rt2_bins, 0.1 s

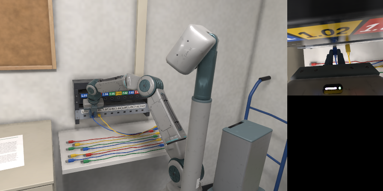R 740 70 131, 40 -12 -91, -30 -96 0, 13. Base. Camera -416 628 660, 74 -61 -30, -62 -78 5

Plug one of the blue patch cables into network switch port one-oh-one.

0 130 127 128 128 128 128 255 128 128 128
